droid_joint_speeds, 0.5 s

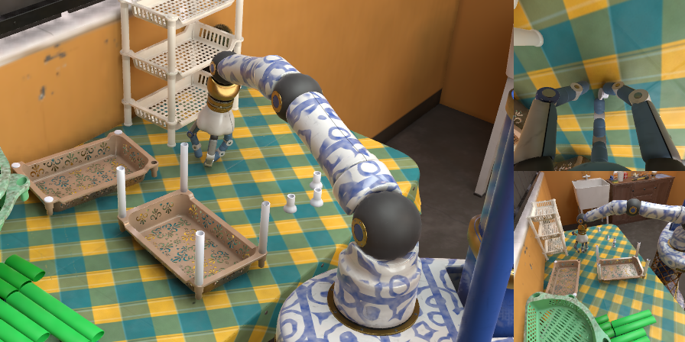R joints 72 73 3 38 3 62 143, 300 -634 18, 13 -8 -99, -80 58 -16, 23, tips 0 -26 147, 15 6 147, -14 8 146. Torso joints 464. Camera 444 1074 1119, -13 -82 -55, -99 11 6

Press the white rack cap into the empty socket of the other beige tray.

[0.00, 0.00, 0.00, 0.00, 0.00, 0.00, 0.00, 0.75, 0.000, 0.000, 0.000, 0.021, 0.012, 0.000, -0.025, 0.010, 0.003, 0.000]
